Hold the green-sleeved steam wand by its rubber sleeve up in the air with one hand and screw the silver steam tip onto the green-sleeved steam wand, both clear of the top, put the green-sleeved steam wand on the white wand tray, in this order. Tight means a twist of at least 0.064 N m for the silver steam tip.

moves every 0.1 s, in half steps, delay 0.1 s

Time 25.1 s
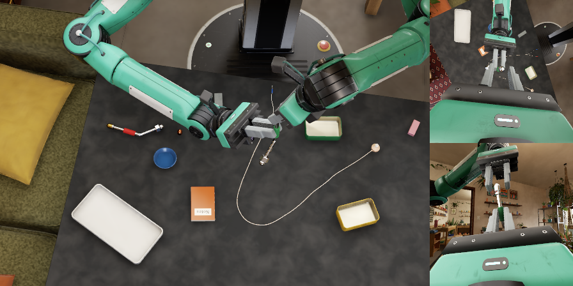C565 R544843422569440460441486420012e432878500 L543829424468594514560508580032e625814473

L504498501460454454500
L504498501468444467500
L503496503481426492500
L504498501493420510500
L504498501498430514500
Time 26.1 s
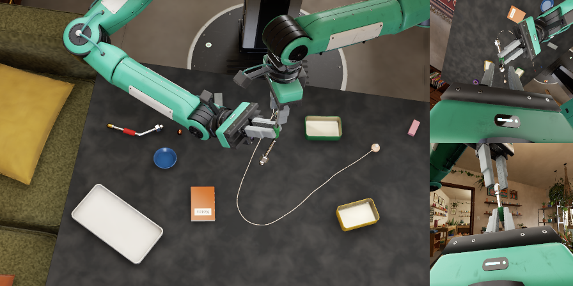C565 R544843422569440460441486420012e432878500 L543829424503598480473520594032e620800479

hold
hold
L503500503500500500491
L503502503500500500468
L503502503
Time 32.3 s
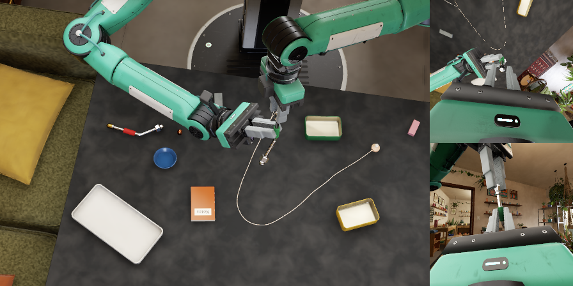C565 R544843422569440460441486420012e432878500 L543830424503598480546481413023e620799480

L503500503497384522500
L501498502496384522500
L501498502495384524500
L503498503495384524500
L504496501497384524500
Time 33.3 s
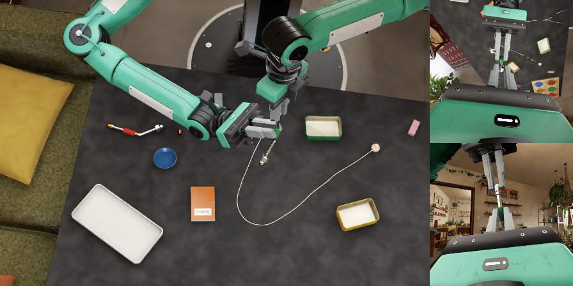C565 R544843422569440460441486420012e432878500 L543830424503598480564513576012e619792484

L503498503499526496500
L503498503502572486500
L503498503504606478500
L501500502503616478500
L501500502503616478500
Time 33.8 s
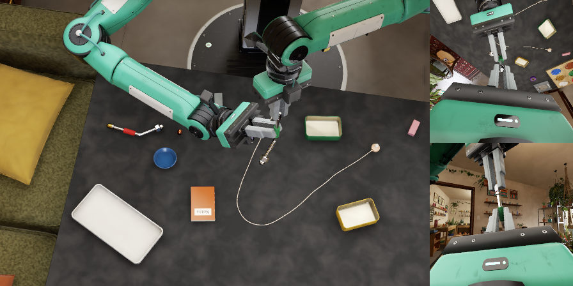C565 R544843422569440460441486420012e432878500 L543830424503598480591505540012e620794483

L503498503505616476500
L503498503505616476500
L503498503504616478500
L501498502504618478500
L501498502503616478500
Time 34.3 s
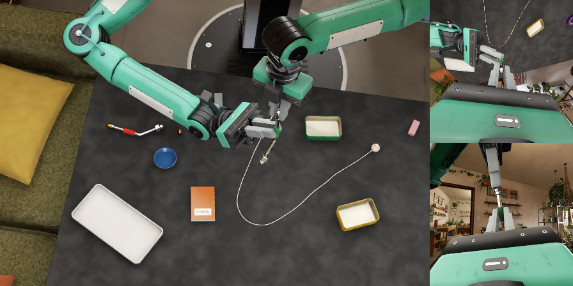C565 R544844422569440460441486420012e432878500 L544830424503598480577485438012e620798480

L501498504503618476500
L503500505505618476500
L503498503505618476500e495510494
L503498503505616476500
L501498504505616476500
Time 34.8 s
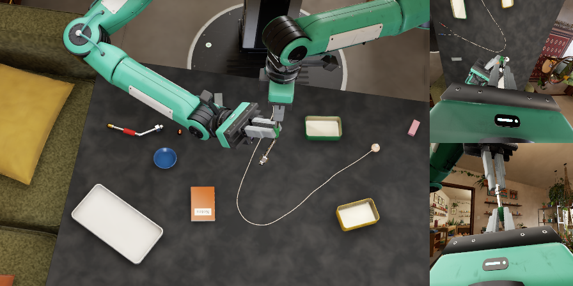C565 R544844422569440460441486420012e432878500 L544830424503598479478481404012e620801479

L501500504505616476500
L501500502505618476500
L503500503505616476500
R504496501 L503498503505616476500
L503498505505616476500
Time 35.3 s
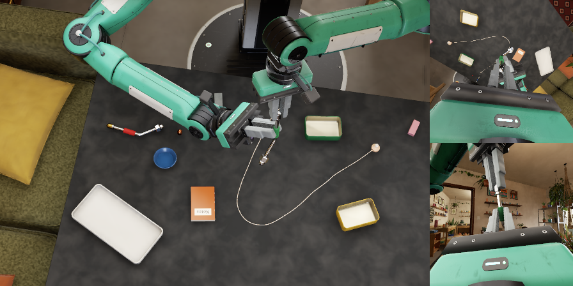C565 R544844422569440460441486420012e432878500 L543830424503598479403498476012e621803477

L503500505505616476500
L501500504503616476500
L501498502504592480500
L501498502503546490500
hold
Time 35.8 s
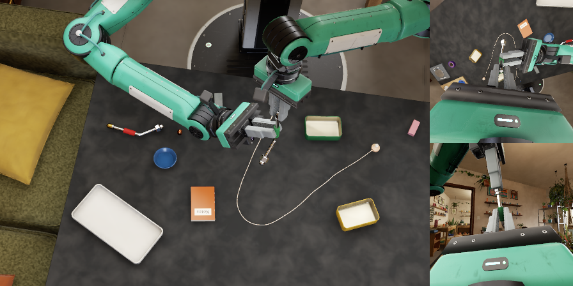C565 R544844422569440460441485420012e432878500 L543830424503598480430517569012e620805477

hold
L503498505500500500511
hold
hold
hold
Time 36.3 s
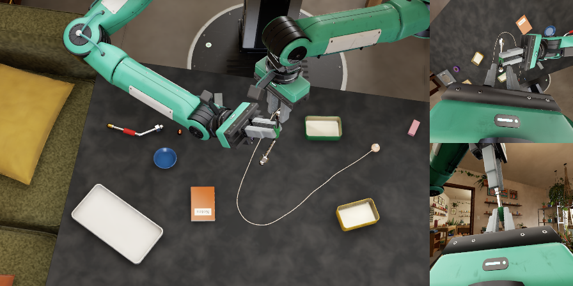C565 R544843422569440460441486420012e432878500 L543830424503598480434517573023e620805477

L503498503499492502500
L503498503499452510500
L503498503496408520500
L502498501495388524500
L502498501497384524500e496490505
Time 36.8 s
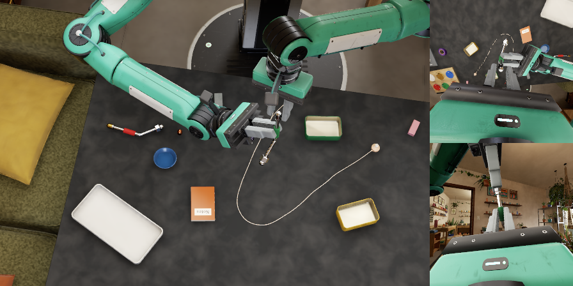C565 R544843422569440460441486420012e432878500 L544830424503598480407510536023e620805477

L501498502497384524500
L503498505497382524500
L503498503497382524500
L504498501497382524500
L501498502495384524500
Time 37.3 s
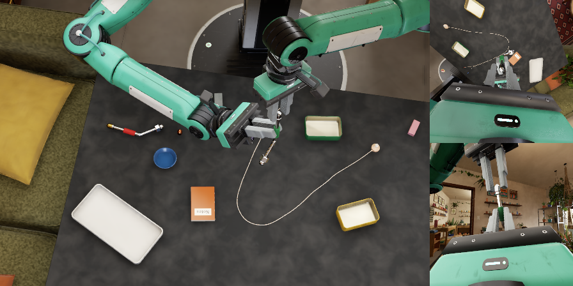C565 R544843422569440460441486420012e432878500 L544830424503598480425489435023e620802478

L501498502495382524500
L503498503497384524500
L503498503497384524500
L503498503497384524500
L501498502495384524500
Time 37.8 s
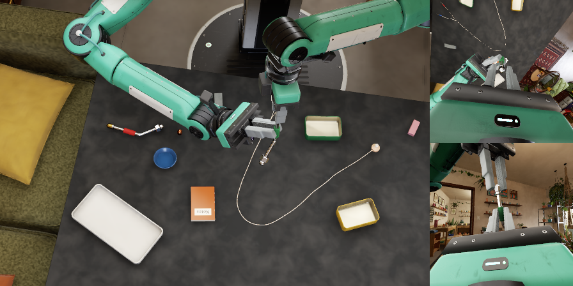C565 R544843422569440460441486420012e432878500 L544830424503598480526480405023e620800479

L501498502495384524500e495486509
L503498503497382524500
L503496503497382524500
L503498503497384524500
L501500502497384522500
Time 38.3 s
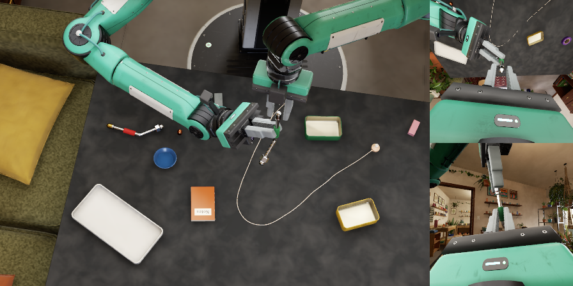C565 R544843422569440460441486420012e432878500 L543830424503598480598493481023e620796481

L501498502497382524500
L501496502495384524500
L503496503496392522477
L503498503498432514500
L503498503499476504500
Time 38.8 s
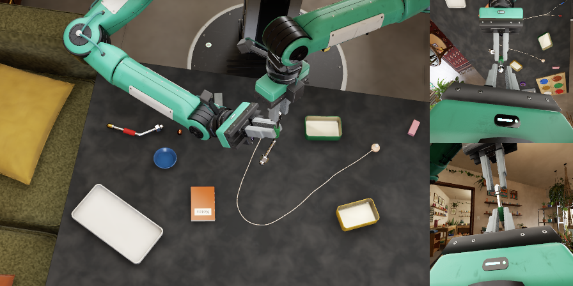C565 R544843422569440460441486420012e432878500 L543830424503598480567513573012e620793484

L503498503500496500500
L503498503501508498500
L503498503503548490500
L503498503503592482500
L501498502503612478500
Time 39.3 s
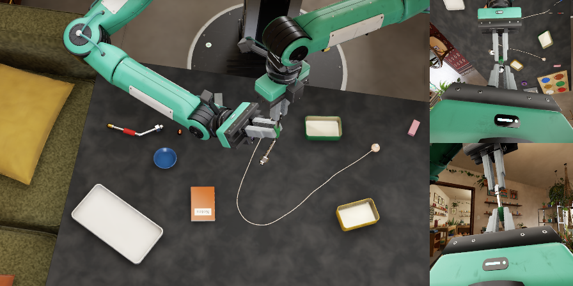C565 R544843422569440460441486420012e432878500 L543830424503598480580510559012e620793483

L503500503503616476500
L501498502505618476500
L501498502505616476500e496512493
L503498503504616478500
L503498503504618478500
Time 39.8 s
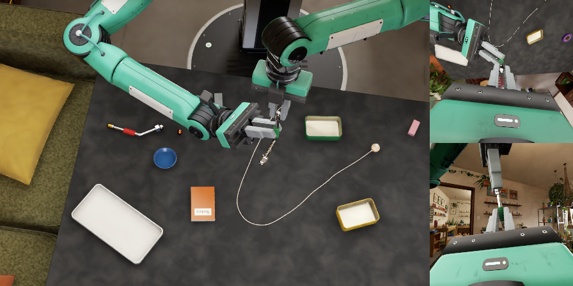C565 R544843422569440460441486420012e432878500 L543830424504598480589488457012e620797481

L501500502504618478500
L501498502504616478500
L501498504504616478500
L501498504505618476500
L501498504505618476500
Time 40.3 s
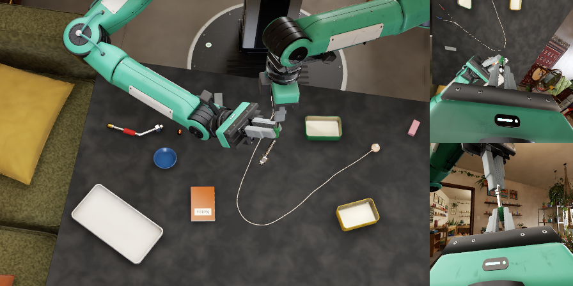C565 R544844422569439460441486420012e432878500 L544830424503598480500480402012e621800479

L501500504504616478500
L501500504504616478500
L503498505505618476500
L501498504505618476500
L501498504505616476500
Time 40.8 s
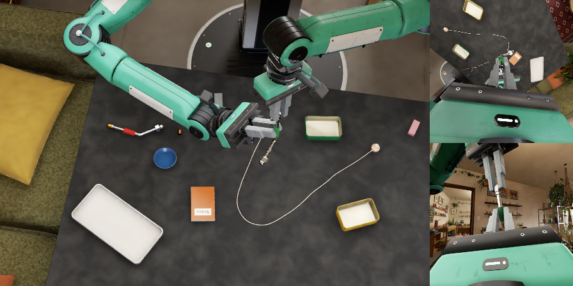C565 R544843422569439460441486420012e432878500 L544830424503598479411493456012e621803478

L501500504505616476500
L503500505505616476500
L503498505503618476500
L503498505503610478500
L501498504502570486500
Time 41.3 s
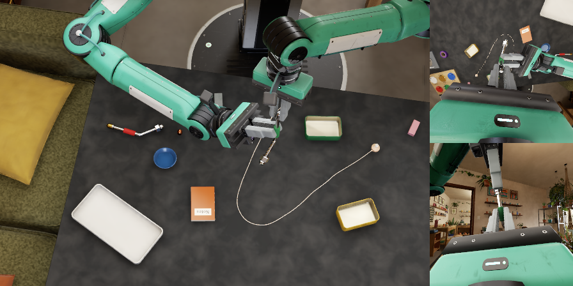C565 R544844422569440460441485420012e432878500 L544830424503598479420515558012e620805476

hold
hold
L503498505502500501500
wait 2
L503498503500498500511
hold
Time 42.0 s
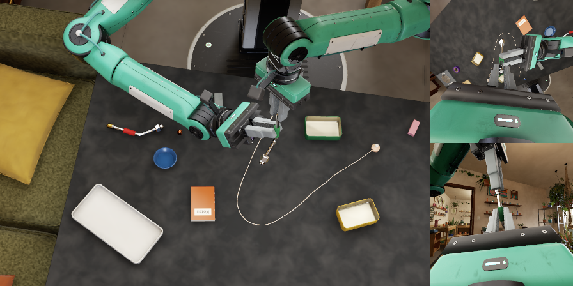C565 R544844422569440460441485420012e432878500 L544830424503598480434517573012e620806476

hold
hold
L501498502499492502500
L501498502499452510500
L501498502499408518500e498492508
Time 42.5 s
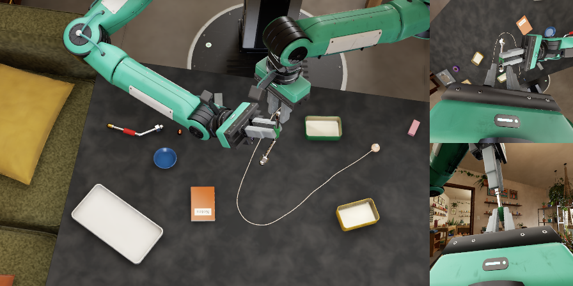C565 R544843422569440460441486420012e432878500 L544830424503598480432517571023e620806476

L503498503497388522500
L503498503495384524500
L503500503495384524500
L503498503497384524500
L501496502497384524500
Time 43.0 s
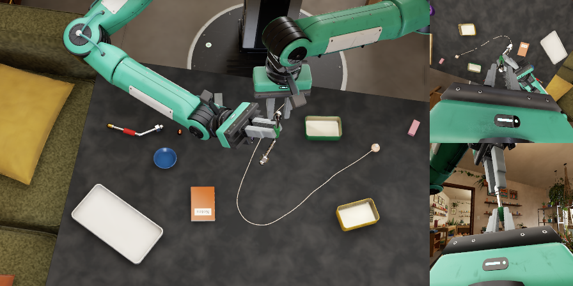C565 R544843422569440460441486420012e432878500 L544831424503598480402500483023e620803478

L501498502497384524500
L501498502495384524500
L503498503495382524500
L503498503497384524500
L503498503497384524500
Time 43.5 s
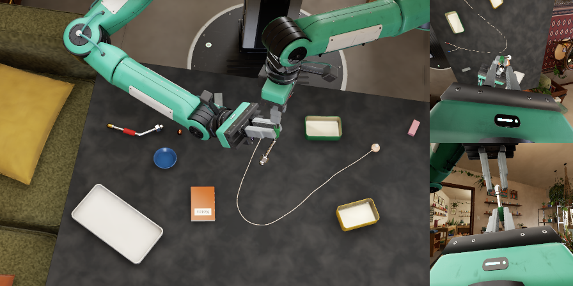C565 R544843422569440460441486420012e432878500 L543831424503598480471482406023e620801479

L503498503495384524500
L501498502495384524500
L501498502497384524500
L503498503497382524500e494486506
L504498501497382524500
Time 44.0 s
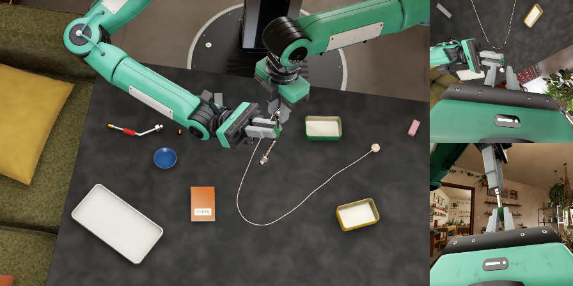C565 R544843422569440460441486420012e432878500 L543831424503598480572484433023e620799480

L503498503495382524500
L503498503495384524500
L501498502497384524500
L501498502497384524500
L501498502497390522477
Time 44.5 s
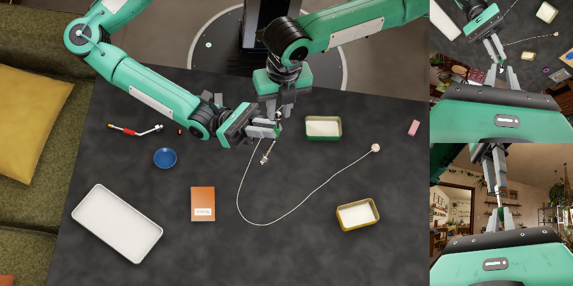C565 R544843422569440460441486420012e432878500 L543831424503598480594505534023e621795482

L503498503498432514500
hold
L503498503500496500500
L503498503501508498500
L501498502501548490500
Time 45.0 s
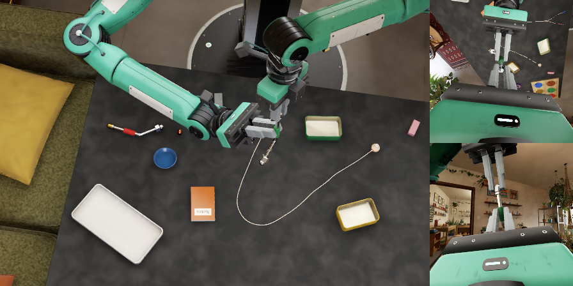C565 R544843422569440460441485420012e432878500 L544831424503598480563514576012e620793483

L503498503501592482500
L503498503503612478500
L503498503505616476500
L501498502505618476500
L501498502504616478500
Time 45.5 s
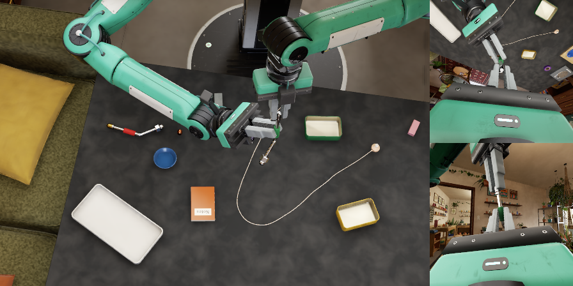C565 R544843422569440460441486420012e432878500 L544831424503598480600499509012e620796481

L501498502503616478500e497510495
L503498503503616478500
L501498504504616478500
L501498502505616476500
L501498502505618476500
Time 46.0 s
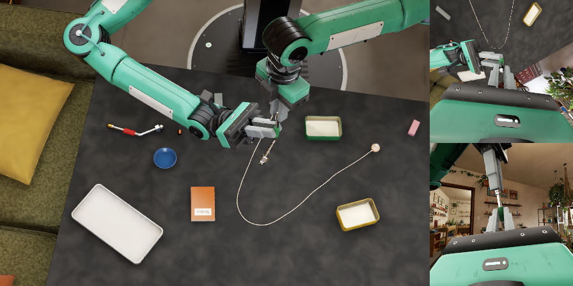C565 R544843422569440460441486420012e432878500 L544831424503598480553481417012e621799480

L501498504504618478500
L501498504504616478500
L503498505505616476500
L501500504505618476500
L501500504505618476500
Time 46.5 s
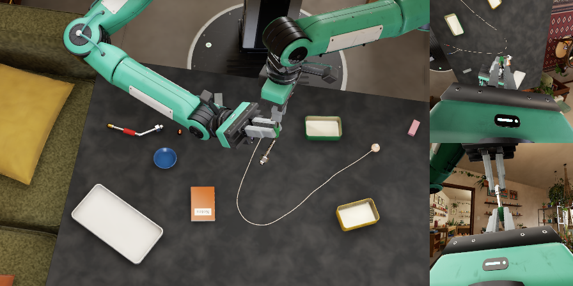C565 R544843422569439460441486420012e432878500 L544831424503598479448484416012e621802478

L501498504505616476500
L501498504505616476500
L503498505505616476500
L503500505505616476500
L503498505505616476500
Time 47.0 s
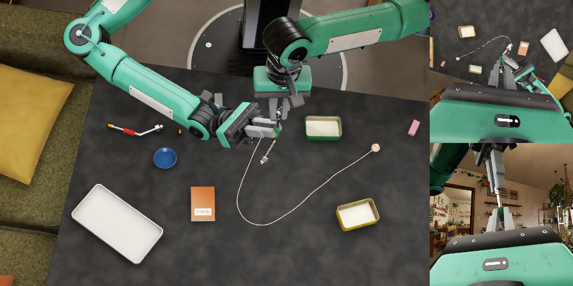C565 R544843422569439460441485420012e432878500 L543831424503598479400505508012e620805477

L501498504504610478500
L501498504502570486500
hold
hold
hold
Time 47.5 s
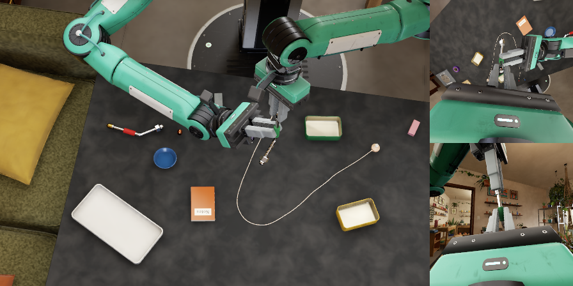C565 R544843422569440460441485420012e432878500 L543831424503598479434517573012e620806476

L503498503500500500511
hold
hold
hold
L501498502500474506500
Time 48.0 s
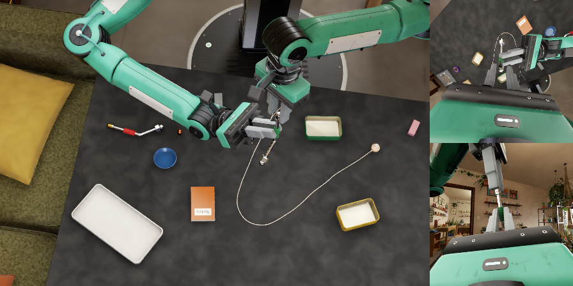C565 R544843422569440460441486420012e432878500 L544831424503598479434517573023e620806476

L501498502500428515500
L503498503498396520500e496492505
L503498503495384524500
L503498503495382524500
L503500503497384524500
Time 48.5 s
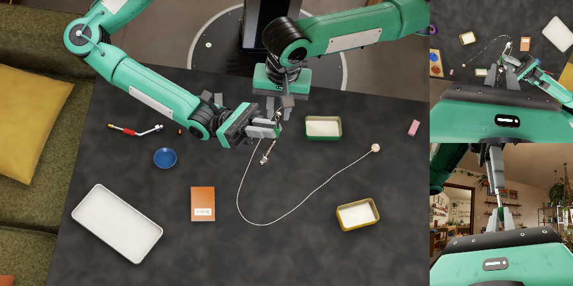C565 R544843422569440460441486420012e432878500 L543831424503598480400504504023e620804477

L501498502497384524500
L501498502497382524500
L503498503495384524500
L503498503495384524500
L503496503497382524500
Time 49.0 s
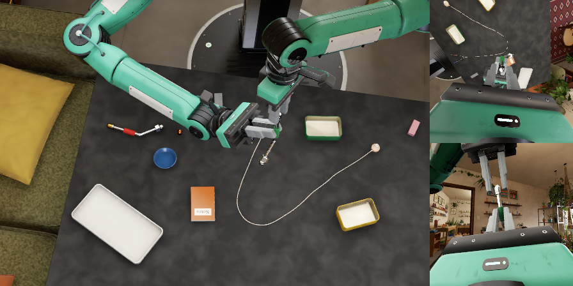C565 R544843422569440460441486420012e432878500 L544831424503598480451484415023e620803478

L501498502497384524500
L501498502495384524500
L503498503495384524500e498486508
L503498503497384524500
L503498503497384524500
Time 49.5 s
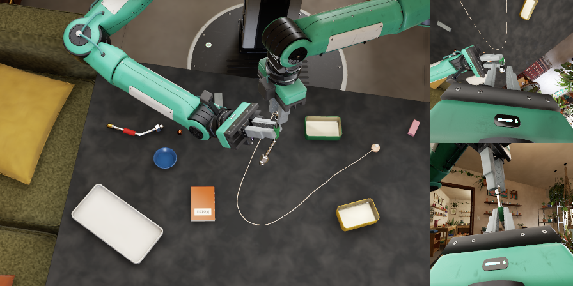C565 R544844422569440460441486420012e432878500 L543831424503598480555482419023e621800480

L501498502497382524500
L501498502495382524500
L501496502495382524500
L503498503497384524500
L503498503497384524500
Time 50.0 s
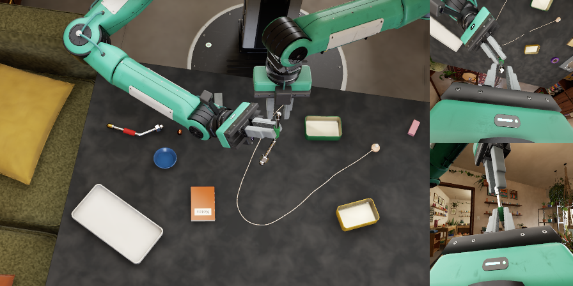C565 R544843422569440460441486420012e432878500 L543831424503598480599500513023e620796482

L504498501497382524500
L501498502497408518477
L501498502500456508500
hold
L503498503500500500500
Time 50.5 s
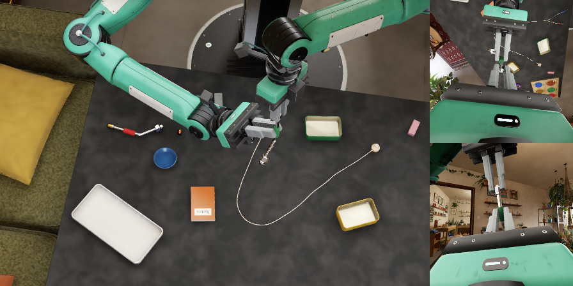C565 R544843422569440460441486420012e432878500 L543831424503598480563514576012e620794483

L503498503499526496500
L503498503502572486500
L503498503504604478500
L501498502503614476500e496512493
L501498502503616478500
